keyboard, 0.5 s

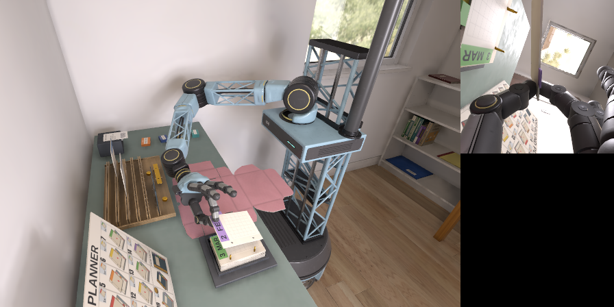R -33 564 511, 55 10 -83, 31 -95 9, 0, tips 0 -11 175, 30 95 176, 0 8 178, -30 95 176. Base. Camera 717, 2 55 84, 100 -3 0

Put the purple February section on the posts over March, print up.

> d1 f43 w7 i9 e7 l15
